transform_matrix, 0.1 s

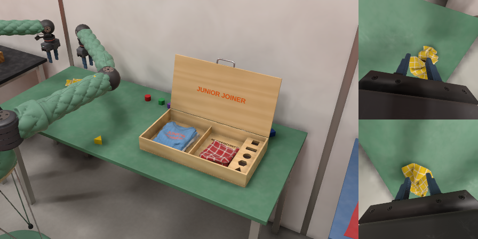R 896 114 203, 0 0 -100, -100 -3 0, 40. L 849 363 198, 0 0 -100, 100 4 0, 40. Base. Camera -533 -1412 1172, 70 43 -56, 52 -85 0
right matrix: 0.033 -0.999 0.002 0.896 -0.999 -0.033 -0.004 0.114 0.004 -0.002 -1.000 0.203; gripper: 0.040
left matrix: -0.038 0.999 -0.004 0.849 0.999 0.038 -0.004 0.363 -0.004 -0.004 -1.000 0.198; gripper: 0.040
base: 0.000 0.000 0.000

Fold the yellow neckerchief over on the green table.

right matrix: 0.068 -0.998 0.001 0.897 -0.998 -0.068 -0.005 0.106 0.005 -0.001 -1.000 0.202; gripper: 0.036
left matrix: -0.116 0.993 -0.001 0.849 0.993 0.116 0.002 0.348 0.002 -0.001 -1.000 0.185; gripper: 0.036
